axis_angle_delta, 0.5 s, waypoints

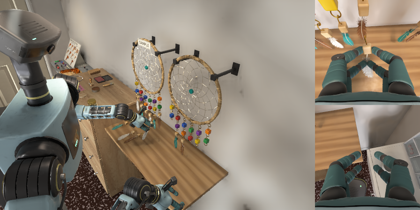R 436 -174 163, 63 12 -77, 19 -98 0, 29, tips 19 -22 131, 19 23 131, -19 22 131, -19 -22 131. L 443 324 143, 68 17 -72, 27 -96 3, 13, tips 19 14 130, 19 -15 130, -19 -9 128, -19 7 128. Base. Camera 268 -566 874, 21 82 -54, 97 -25 -1

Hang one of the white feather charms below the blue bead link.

right position: 0.0 -0.1 0.0; gripper: 2.9; index: 0.0 0.0 0.0; middle: 0.0 0.0 0.0; ring: 0.0 0.0 0.0
left position: 6.4 -8.2 4.9; rotation: 0.30 -0.95 -0.12 20.9; gripper: 0.0; thumb: 0.0 -1.2 -0.5; index: 0.0 2.0 -1.0; middle: 0.0 0.8 -0.4; ring: 0.0 -0.7 -0.3
base: 0.0 0.0 0.0
